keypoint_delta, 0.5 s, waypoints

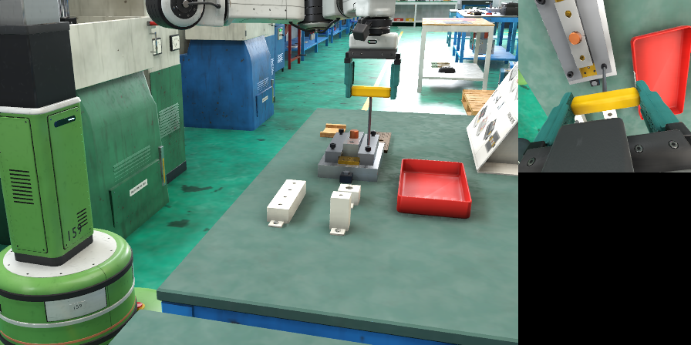R 238 210 1188, 1 100 0, 95 0 -30, 83. Base. Camera 398, 0 31 95, 100 1 0

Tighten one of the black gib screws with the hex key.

R501507500510499500489500500 B500500500
